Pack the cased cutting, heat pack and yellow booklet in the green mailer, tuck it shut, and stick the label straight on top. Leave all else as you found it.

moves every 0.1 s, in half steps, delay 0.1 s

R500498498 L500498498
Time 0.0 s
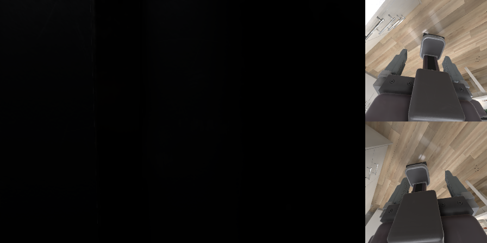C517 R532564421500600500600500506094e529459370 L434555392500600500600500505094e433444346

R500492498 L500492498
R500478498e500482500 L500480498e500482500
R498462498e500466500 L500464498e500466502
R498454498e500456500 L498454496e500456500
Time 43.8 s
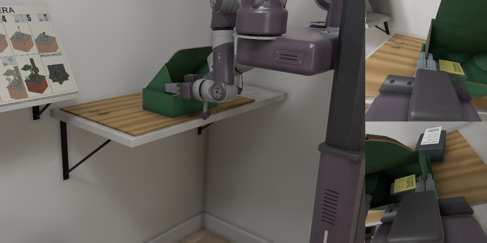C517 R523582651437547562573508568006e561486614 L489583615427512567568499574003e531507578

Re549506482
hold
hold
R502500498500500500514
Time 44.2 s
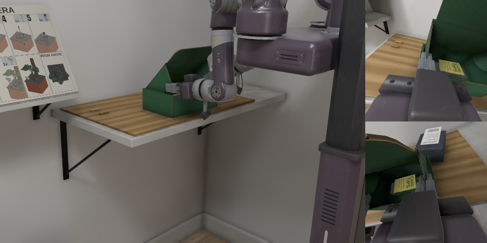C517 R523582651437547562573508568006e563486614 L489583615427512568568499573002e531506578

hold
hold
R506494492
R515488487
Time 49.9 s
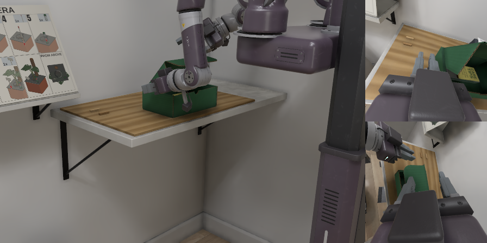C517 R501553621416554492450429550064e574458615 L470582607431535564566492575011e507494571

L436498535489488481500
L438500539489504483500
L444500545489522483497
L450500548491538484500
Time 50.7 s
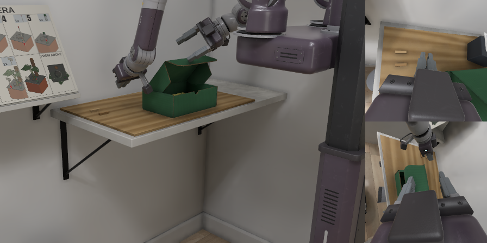C517 R501553621416554492450429550064e574458615 L448584627466558574586487549000e492486568

R496500496498502496500 L541516552494580502500
R492502492498504494500 L558524547494584506500
R491504490499504490500 L562530545494588508500
R487506487497504488500 L564534541493588512500
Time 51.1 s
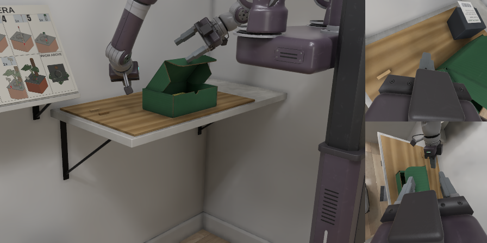C517 R499554620419558493448432551064e573457614 L456588638510561578599491494000e484493569

R485506487497504488503 L566538533491588518500
R487506485497504488500 L559532521491574518500
R489504487499504488500 L548524506493552514500
R491502488499504490500 L534512498496530508500
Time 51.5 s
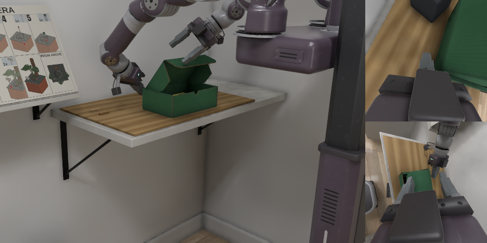C517 R496555618424565494443438554066e571456612 L468595644544569558580499441000e484510576

R495502490498504494500 L522502493
L512498493
R500500498500500498500 L506498496500500500500
R500498500
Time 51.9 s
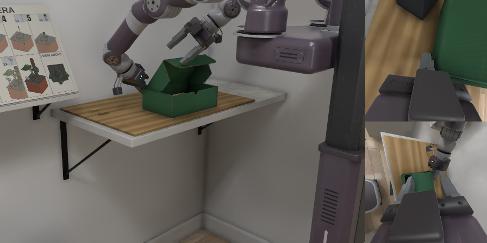C517 R494556616427569495441441556067e569455610 L472597643547571553575500434000e486511578

hold
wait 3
L502496498
R504500500
L502496500
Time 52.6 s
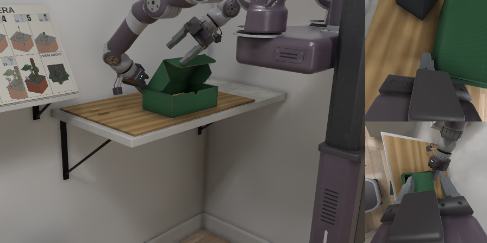C517 R494556616428569495441442556067e569455610 L472597643547571553575500434000e486511578

hold
hold
R500510502496500500500
R496522506492498500500
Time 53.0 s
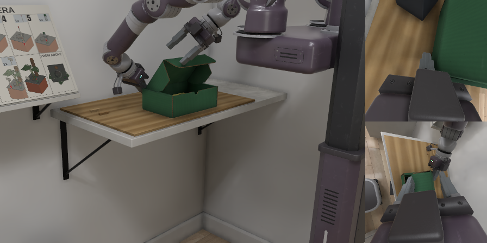C517 R494556616427569495441442556066e569455610 L472596643547571553575500434000e486511578

R489530511490498497500
R485532515490498497500
R485530517
R485524515500502500495
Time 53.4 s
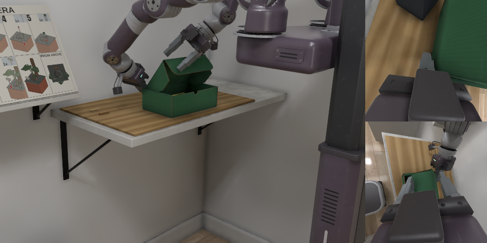C517 R492563619429569488439447559067e564460615 L472596643547571553575500434000e486511578

R489520511506502500500
R494520506510504503491
R500520498516506505500
R506520492522508507493
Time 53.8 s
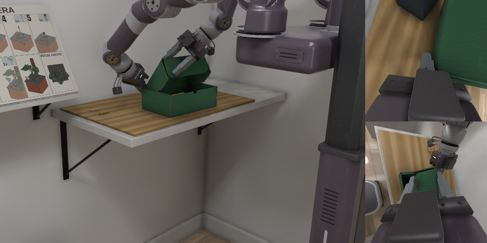C517 R489568621428569495441443558053e561466614 L471596643547571553575500434000e486511578

R511520489526512507500
R513520487526512507496
R511520487520508505500
R510522491512506503500
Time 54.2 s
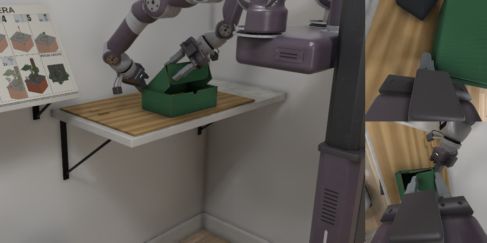C517 R491572619425565510448432551044e563470608 L472596643547571553575500433000e486511578

R508522492506502500497
R508522492502500500494
R510516493
R513512489500500500493
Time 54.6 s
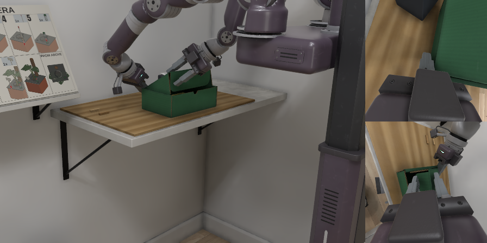C517 R493576617425564515449429549040e561474605 L472596643547571553575500433000e486511578

R515508489
R515506487500500500490
R515508487498500500490
R515510487498500500522
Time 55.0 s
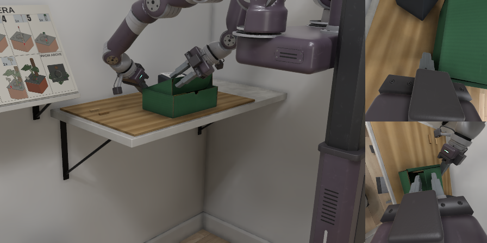C517 R495578615425564515449429549028e561475604 L472596643547571553575500434000e486511578

R512508491
R508506492500500500519
hold
R504502498
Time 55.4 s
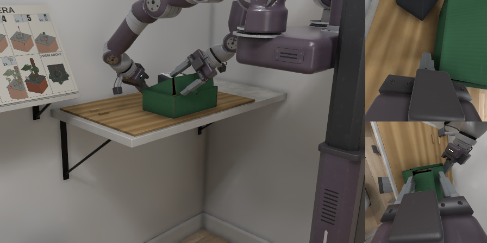C517 R497580613425564514449430550064e561476603 L472596643547571553575500434000e486511578

R506510496
R508522494
R510534493
R510540493
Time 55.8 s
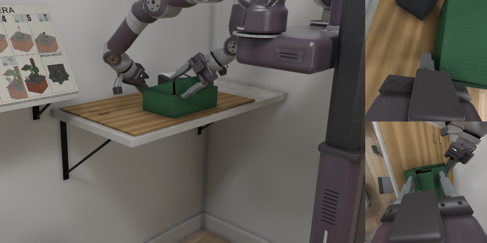C517 R498583612424564514450429549064e560478602 L472596643547571553575500434000e486511578

R508538494
R506534496
R504526496
R504518498
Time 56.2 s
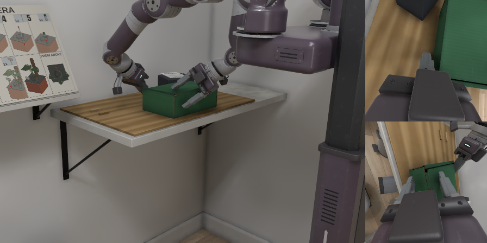C517 R499591611424564514450429549064e558486602 L472596643547571553575500434000e486511578

hold
hold
hold
R506488498 L504478498502500500500
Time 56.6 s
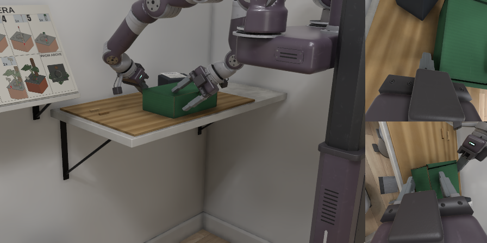C517 R499593611425564514449429549064e557488602 L472596643547571553575500434000e486511578

R512472497 L508454496
R514448497 L519426487
R516434497 L527410477
R512444499e528452499 L529422473e504436494
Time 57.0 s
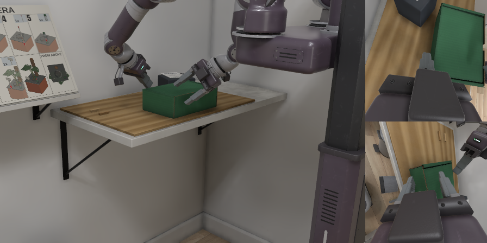C517 R501585611425564514449430550064e559482601 L473585641547570554575501434000e486500578

R506462500 L525450477498502500500
R502482502 L517476487
hold
R500500500
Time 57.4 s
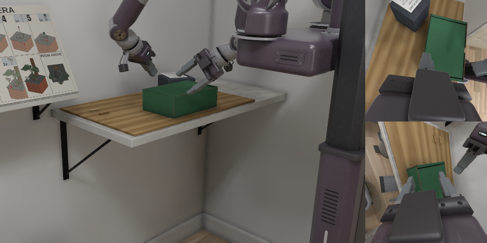C517 R502579611425564514449430550064e564474601 L477576638547571553575501434000e489486575

hold
hold
hold
hold
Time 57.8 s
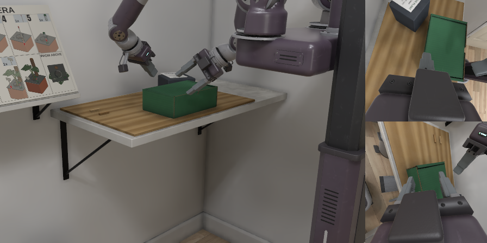C517 R502579611425564514449430550064e564475601 L477576638547571553575500433000e489486576

R502498500
hold
hold
L504496498
hold
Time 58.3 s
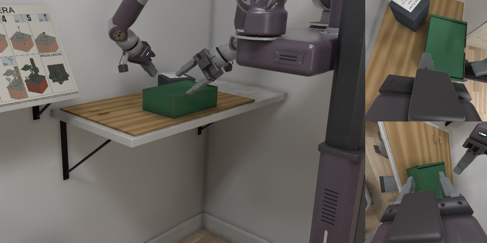C517 R502579611425564514449430550064e564475601 L477576638547571553575500433000e489486576

B500498503
B500494512
R504498500 B501487525
B501480538
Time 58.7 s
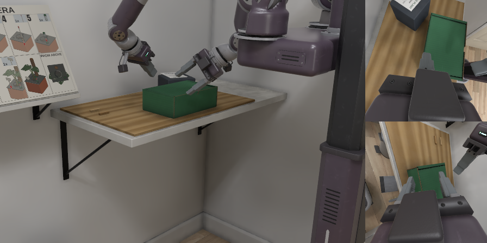C517 R501579609424564512447430548064e564474602 L476576635545570555577500436000e490486574

B502474550
B502469560
B503465567
B503462573
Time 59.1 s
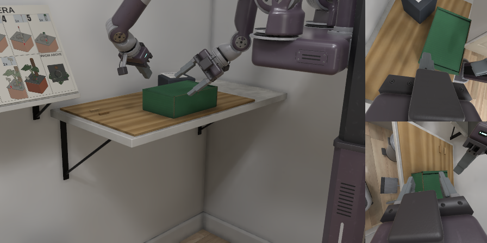C517 R501579605423564501441430540064e564474606 L472576627537571561585500448000e494486569

B504461576
R502498500 B504461577
B504461574
B503463570
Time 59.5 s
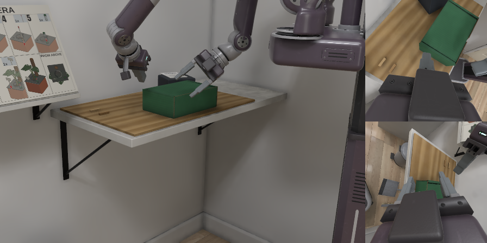C517 R502579597425564483434430526064e563474612 L469576612522571567595500468000e502486560

B502467564
B502472555
B502478543
B501484531
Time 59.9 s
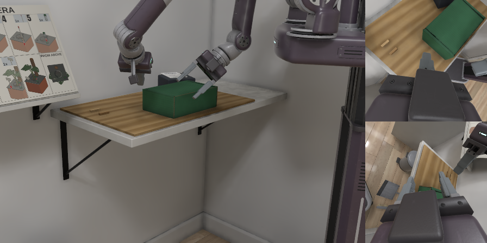C517 R504578591429564470430430513064e561474617 L468576600510571570599500486000e511486555

L500500498 B500491519
hold
hold
hold
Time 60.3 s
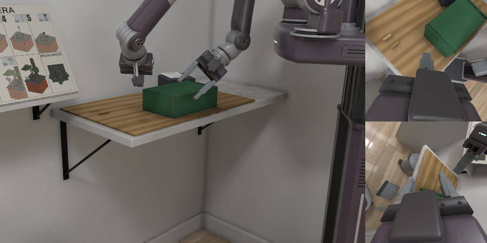C517 R504579590431564467430430510064e560474618 L468576597506571571600500491000e514486553

hold
hold
R501492520500500502500
R500486542502498506500
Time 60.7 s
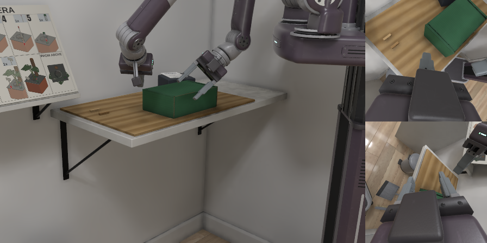C517 R504578590431564467430429510064e560474618 L468576597507571571600500491000e514486553

R496478574501498510500
R493476604503498512495
R488478624503496514500
R485482631503496516496e471500597 Le502502500
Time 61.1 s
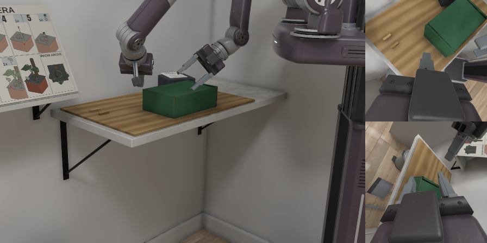C517 R503574607427560467435425507059e559472628 L468576597506571571600500491000e514486553

R483486633503498516500e475508603
R483492631503498516496e485514607
R483494633505496516500
R483492633505496516496
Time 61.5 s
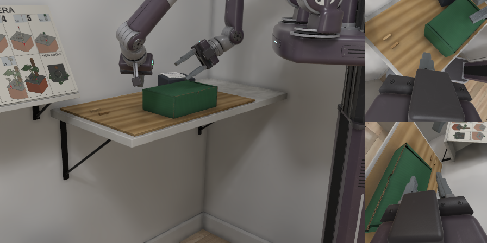C517 R499572634422552465444417504051e554473650 L468576597506571571600500491000e515486553

R483492633505498514500
R483492631505498514496
R483490631503498516500
R485488631503498516496
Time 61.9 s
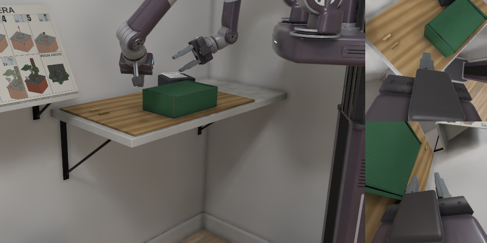C517 R495570662417543464453411500043e557477672 L468576597506571571600500491000e515486553

R485488629505498514500
R486488627505498514496
R484494627505498514500
R482504625503498514500
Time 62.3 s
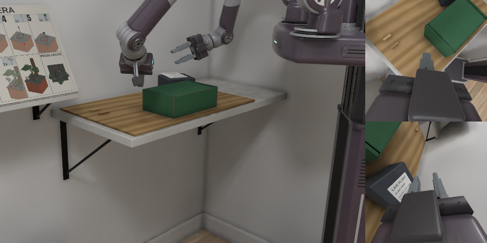C517 R492568690414535463464407497035e561484689 L468576597506571570600500491000e515486553

R478524617503496514500
R473544607505498516500
R470568583505498516500
R471580555503498514500
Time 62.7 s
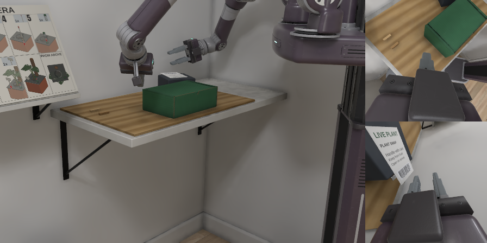C517 R487575715412526460475404493035e562501702 L468576597506571570600500491000e515486553

R479570525501500510500
R486546505502502506500
R492520498
R496504496502502502500
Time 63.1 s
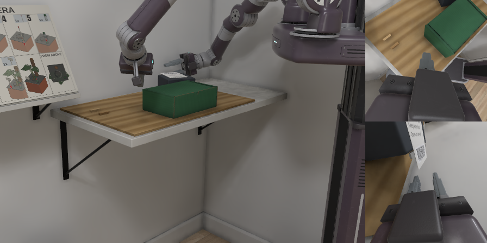C517 R484589721411521459481402492035e562526704 L468576597506571570600500491000e515486553

hold
hold
hold
R500498496
hold
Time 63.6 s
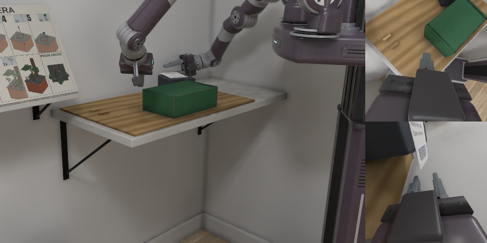C517 R483589721411521460481402491035e562528704 L468576597507571570600500491000e515486553

R498498494
R498496494
hold
hold
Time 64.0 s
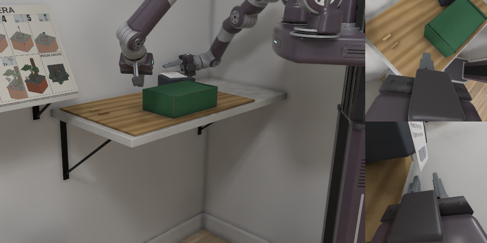C517 R483589720411521460481402491035e561527704 L468576597506571570600500491000e515486553

hold
R502498492500500500489
R503498484
R505498474
R508500466
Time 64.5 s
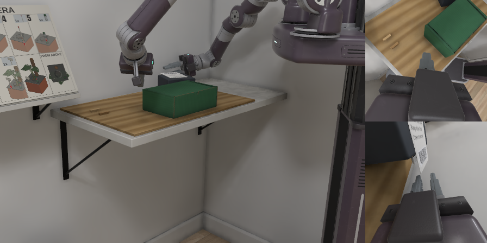C517 R483589719411521460481402492024e561526703 L468576597506571570600500491000e515486553

R512500463
R514498465
R513498473
R509498482500498500476
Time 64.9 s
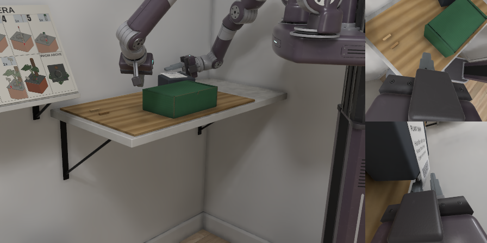C517 R485590712411521460481402491024e561522702 L468576597507571570600500491000e515486553

R504498490
hold
hold
R504504498
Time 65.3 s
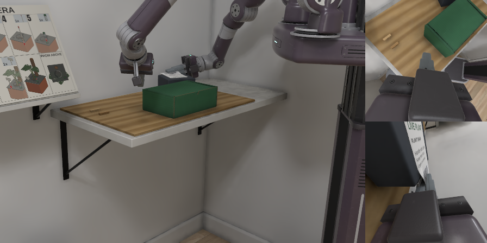C517 R485589710411520459482402492005e561521701 L469576597506571571600500491000e515486553

R504498498
R502488502
R500470506
R497454510502502498500
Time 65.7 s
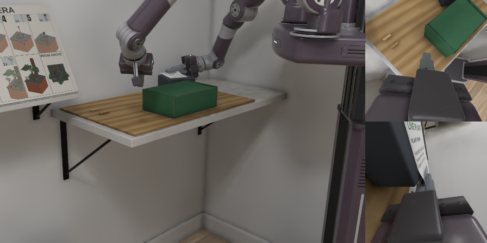C517 R485588710411520459482402492005e561520701 L468576597507571570600500491000e515486553

R496450502500504498500
R495452488500510494500
R496462460503522488500
R498472430503534482500
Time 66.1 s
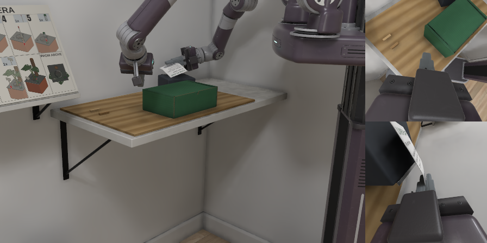C517 R484579711410523463479403492004e560508700 L468576597507571570600500490000e515486553

R501480408505540480500
R503482400507544480500
R507484398507546486500
R511484400506546490500
